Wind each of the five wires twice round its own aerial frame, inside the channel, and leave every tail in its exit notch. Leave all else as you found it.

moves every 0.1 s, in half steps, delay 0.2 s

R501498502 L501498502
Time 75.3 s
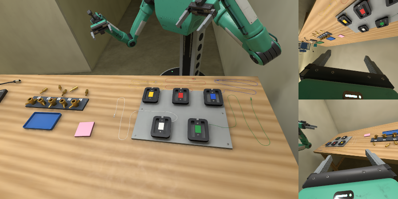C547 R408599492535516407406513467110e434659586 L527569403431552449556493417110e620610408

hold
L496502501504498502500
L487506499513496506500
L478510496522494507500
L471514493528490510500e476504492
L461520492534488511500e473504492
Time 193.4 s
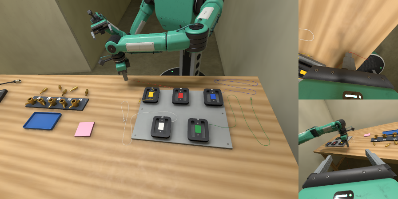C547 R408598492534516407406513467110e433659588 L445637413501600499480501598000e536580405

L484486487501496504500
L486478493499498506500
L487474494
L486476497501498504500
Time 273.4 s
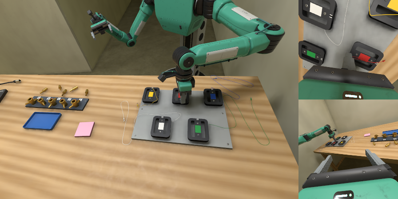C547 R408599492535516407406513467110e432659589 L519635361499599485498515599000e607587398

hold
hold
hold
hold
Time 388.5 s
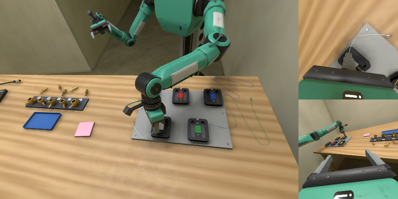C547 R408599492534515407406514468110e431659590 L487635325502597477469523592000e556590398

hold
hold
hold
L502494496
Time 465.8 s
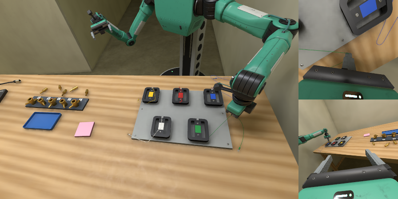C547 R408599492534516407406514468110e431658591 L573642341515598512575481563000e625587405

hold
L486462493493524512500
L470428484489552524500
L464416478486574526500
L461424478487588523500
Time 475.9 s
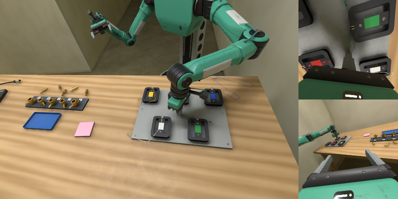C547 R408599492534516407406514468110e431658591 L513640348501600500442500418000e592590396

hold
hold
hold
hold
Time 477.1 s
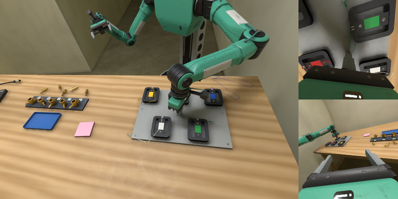C547 R408599492534516407406514468110e431658591 L513640348501600500442500418000e593590396

hold
hold
hold
hold
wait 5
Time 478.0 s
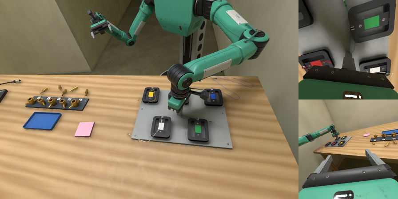C547 R408599492534516407406514468110e431658591 L513640348501600500442500418000e593590396

hold
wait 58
L499500503486500500500
L499500503470500498500
L504500507464500497500
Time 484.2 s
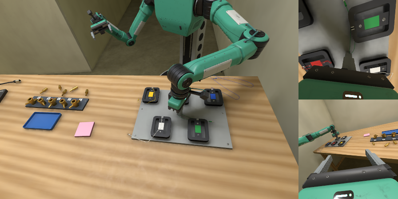C547 R408599492534516407406514468110e431658591 L513640348501600500442500418000e593590396

L507500510466496499500
L507498510469488504500
L507498510473482506500
L507498510477476508500
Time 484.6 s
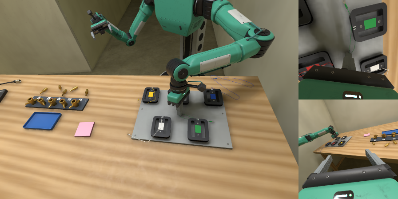C547 R408599492534516407406514468110e431658591 L514641349502597476443481420000e599590397

L506498506481474511500
L505498504483472511500
L502496503487472513500
L500496500488470515500
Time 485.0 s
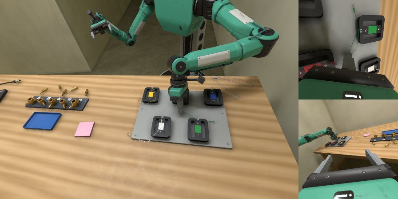C547 R408599492534516407406514468110e431658591 L515641350503591459459463417000e603591398

L500496500491470516500
L500498500494470516500
L502496499497470517500
L500496500499470517500
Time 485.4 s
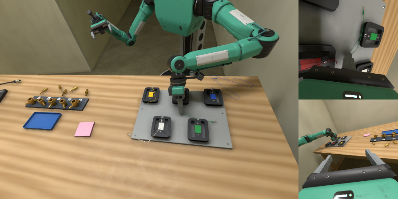C547 R408599492534516407406514468110e431658591 L515640350503587451483452414000e604592398

L500496500499470517500
L502496499499470517500
L502496499498470518500e494498499
L502496499498470518500
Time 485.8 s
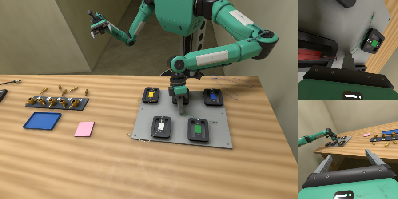C547 R408599492534516407406514468110e431658591 L515640350503587451510451414000e604593398

L502496499499470517500
L502496499498470516500
L502496499498470516500
L501496502499476513500
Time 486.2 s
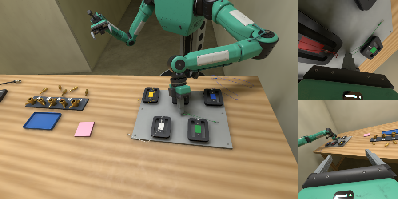C547 R408599492534516407406514468110e431658591 L516640349503587451536453420000e604593398

L501496502499484510500
L501498502499492506500
hold
L501498502500500500500
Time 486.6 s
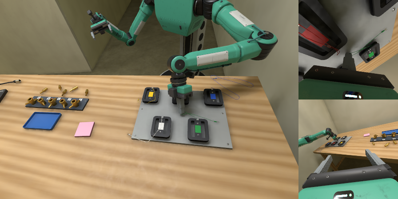C547 R408599492534516407406514468110e431658591 L516639349504587450555457428000e604594398

hold
L498496501501500502500
L493498504509500503500
L487498506517500503500
L484498506522502504500
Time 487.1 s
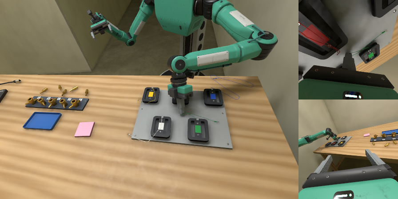C547 R408599492534516407406514468110e431658591 L516639349503587451556458429000e604594398

L484496508521502506500
L487496509512500504500
L489496509
R499500503
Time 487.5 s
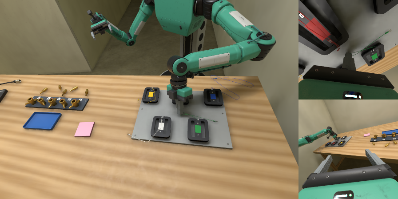C547 R408599492534516407406514468110e431658591 L514640349501593463557470424000e601594398

L492494510501502502500
R499498503
L491496508
hold
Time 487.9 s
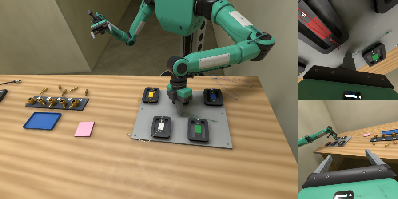C547 R408599492534516407406514468110e431658591 L514640349500594465557471423000e601594398

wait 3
L491496511
hold
R499500506
hold
hold
R499498503
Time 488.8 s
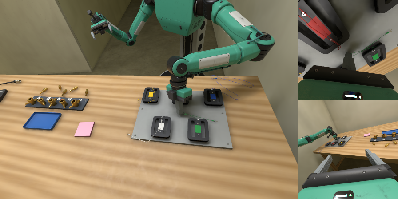C547 R408599492534516407406514468110e431658591 L513640349501594465557471423000e601594398

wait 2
L484496498502490506500
L479496487501478512500
L479496483501474512500
L481494486502474513500
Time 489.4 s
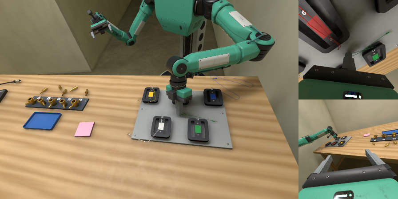C547 R408599492534516407406514468110e431658591 L513640348501594465560472425000e600595397

L484488494507486517500
L488484503513498523500
L488480508517504525500
L489478509518506527500
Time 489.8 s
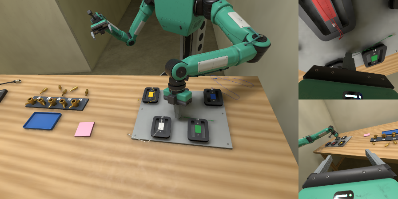C547 R408599492534516407406514468110e431658591 L511639343498594467574479436000e597595397

L491476508519506528500
L491476508521506527500
L491476508519506526500
L490474507519506528500
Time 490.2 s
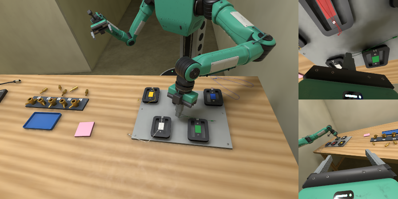C547 R408599492534516407406514468110e431658591 L511636343480596480574501433000e603595398

L493474507519506528500
L493474504518502527500
L487480487507490522500
L481488472495478518500
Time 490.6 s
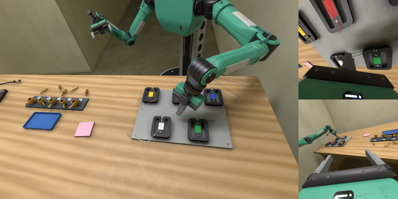C547 R408599492534516407406514468110e431658591 L511632343462592494570524432000e607596399

L483490461492468513500
L491488453494466509500
L500488450496466505500
L507488450496466501500
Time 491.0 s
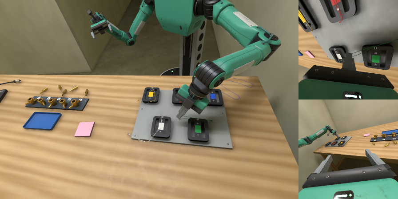C547 R408599492534516407406514468110e431658591 L511631337454588487576532443000e608597400

L514488452492466496500
L514488457489466491500
L517492460489468488500
L519494463493470486500
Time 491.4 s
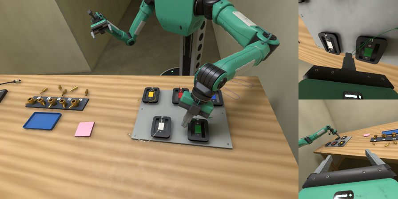C547 R408598492534516407406514468110e431658591 L515631326461588474589528463000e606596399

L524496464496470483500
L528496467499470484500
L527502468504476485500
L523506470511480488500
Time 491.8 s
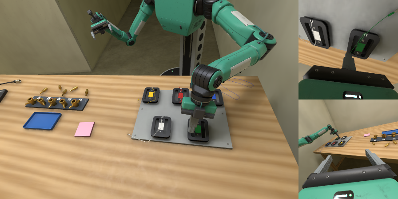C547 R408598493534516407406514468110e431658591 L521632320481592466598514484000e602595398

R501500502 L528508477509480489500
L533502481504480492500
L531500489503482493500
R501498502 L525496491497486495500
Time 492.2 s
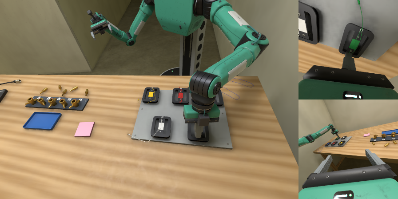C547 R407599493534516407406514468110e431658591 L527634316496596473600504501000e594593396

L516496492
hold
hold
hold
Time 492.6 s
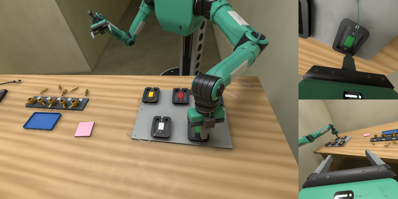C547 R408599493534515407406514468110e431658591 L532635315502597475599500510000e593593396

hold
hold
hold
hold
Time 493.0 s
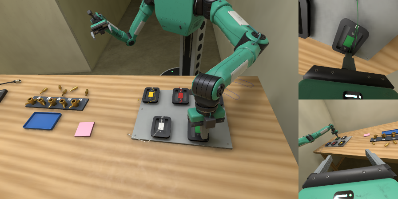C547 R408599493534515407406514468110e431658591 L532635315502597475599500510000e593593396

L504496492
hold
hold
R503498501
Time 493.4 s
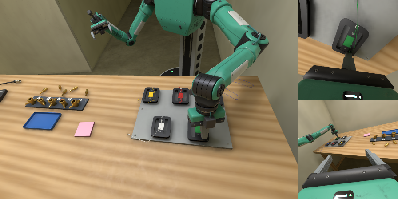C547 R408599493534515407406514468110e431658591 L532635315502597475599500510000e593593396

hold
hold
L500496493
L493496490
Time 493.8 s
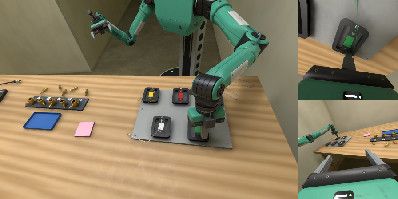C547 R408599493534515407406514468110e431658591 L532635315502597475599500510000e593593396

L491496489
L489496488
L488496489
L486496490
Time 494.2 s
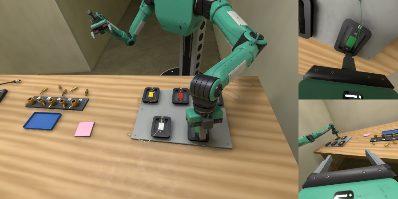C547 R408599493534515407406514468110e431658591 L530635315502597476599500510000e592593396

L492496491
hold
R501498502
hold
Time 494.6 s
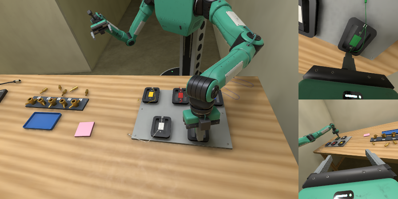C547 R408599492534516407406514468110e431658591 L527634313502597475599500510000e588592396

hold
hold
hold
L501498504
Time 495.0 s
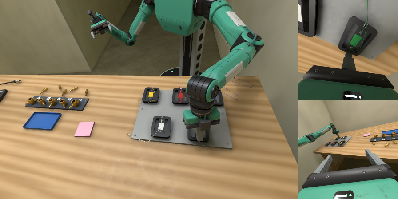C547 R408599492534516407406514468110e431658591 L527634313502596474599500510000e589592396

hold
hold
hold
L499496503500500500512
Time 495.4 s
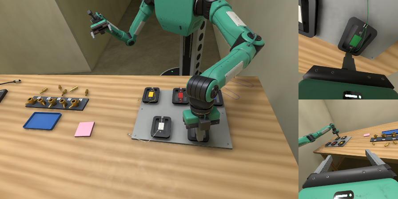C547 R408599492534516407406514468110e431658591 L527634313502596474599500510000e589593396

hold
hold
hold
L501496502500500500504
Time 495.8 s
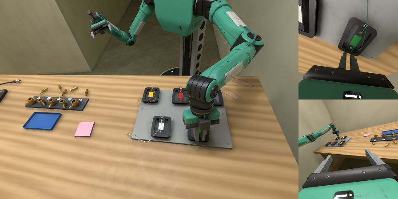C547 R408599492534516407406514468110e431658591 L527634314502597474599500510012e589592396

L502484506
L501466512
L501464512
hold
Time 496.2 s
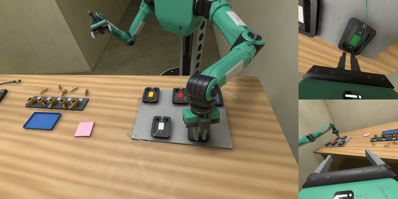C547 R408599492534516407406514468110e431658591 L527632314502597474599500510016e589592396

hold
hold
hold
hold
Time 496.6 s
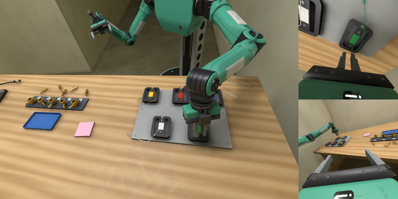C547 R408599492534516407406514468110e431658591 L527629315502597474599500510016e590591396

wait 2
L501496502
R501494502 L501490502e493486497
R501484502e499486496 L499482503e494478499
R501472504e501474497 L499472503e494474499
R501464504e499464498 L501462504e493466500
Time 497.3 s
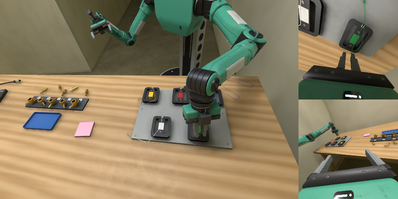C547 R408598492534516407406514468110e431658591 L527629315502597474599500510016e590589395

R499456503e498458497 L502454503e493460500
R501448502e495454496 L501448502e492456498
R501448502e493452497 L501446502e492454498
R499454503e496456498 L499450503e492458498
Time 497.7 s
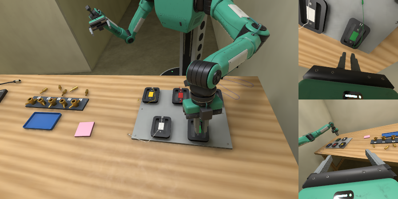C547 R408591492534516407406514468110e431651591 L527621315502597474599500510016e590582395

R499458503e499460496 L499456503e493460500
R501458502e501460497 L501458502e493460500
R501458502e499458498 L502456503e493460500
R502456503e499458498 L502456503e493460500
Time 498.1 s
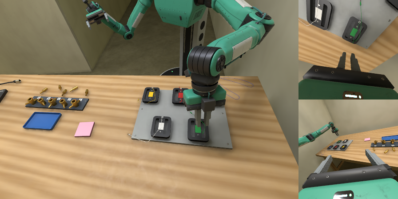C547 R408580492534516407406514468110e430641591 L527610315502597474599500510016e589572395

R501458504e501460497 L501458502e493460500
R499458503e501458497 L499456503e493458500
R501458502e499458498 L499456503e493458500
R501460502e499460498 L501458504e493460500
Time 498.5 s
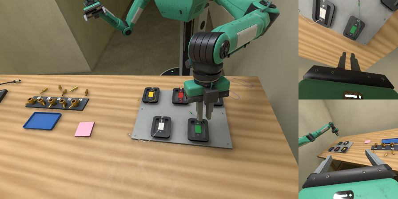C547 R408571492534516407406514468110e430632591 L527601315502597474599500510016e590563395

R499460503e501460497 L502458503e493462500
R501456504e499458496 L501454502e492460498
R502456503e498458497 L499456503e492458498
R501460502e499460498 L501458504e493460500
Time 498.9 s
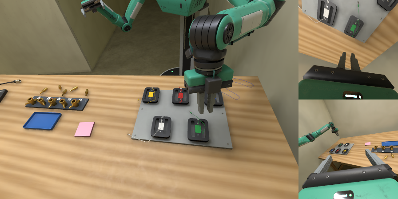C547 R408562492534516407406514468110e430622591 L527592315502597474599500510016e590554395

R499460503e501460497 L502460503e493462500
R499456503e501458497 L501456502e492460498
R502456503e499458498 L499456503e490458499
R502460503e501460497 L499458503e493460500
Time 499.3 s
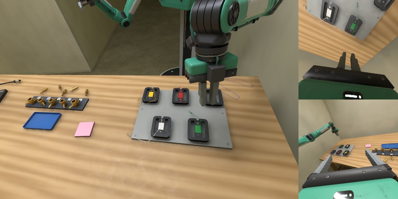C547 R408553492534516407406514468110e430613591 L527583315502597474599500510016e590545395

R499470503e506464498 L502466503e493464500
R499480503e507474500 L502478503e493474500
hold
R501496502 L499496503
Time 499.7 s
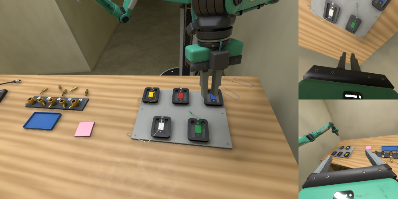C547 R408545492534516407406514468110e431605591 L527575315502597474599500510016e590536395

hold
hold
hold
L513512527500544493516
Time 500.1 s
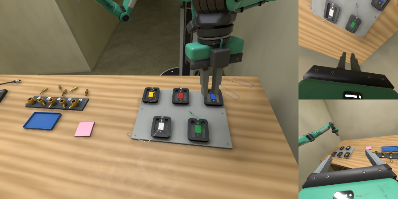C547 R408544492534516407406514468110e431603591 L527574315502597474599500510016e590535395

L524532551500586486526
L539550573498592487500
L545562585498582489508
L547568591498572489500
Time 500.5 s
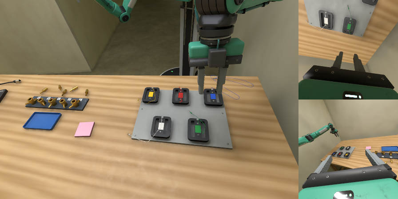C547 R407544492534516407406514468110e431603591 L529578320500596474598495479042e598537397

L543568594498566489509
L543570594498562489500
L545570593496558491507
L545570593494558492500
